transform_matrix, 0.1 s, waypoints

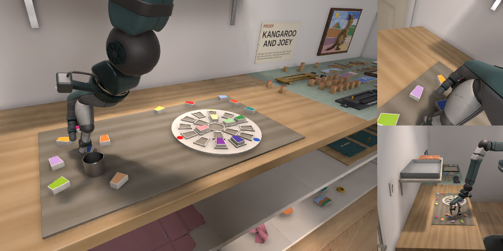R 573 337 64, -2 30 -95, 98 17 3, 24, tips 15 20 125, 15 74 126, 7 44 74. Base. Camera 134 352 318, 74 -46 -48, -51 -86 4
matrix: -0.172 0.985 -0.022 0.573 0.939 0.171 0.298 0.337 0.297 0.031 -0.954 0.064; gripper: 0.024; thumb: 0.015 0.020 0.125; index: 0.015 0.074 0.126; middle: 0.007 0.044 0.074
base: 0.000 0.000 0.000

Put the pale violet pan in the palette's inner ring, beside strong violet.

matrix: -0.182 0.983 -0.023 0.582 0.938 0.181 0.297 0.370 0.296 0.033 -0.955 0.052; index: 0.015 0.075 0.126
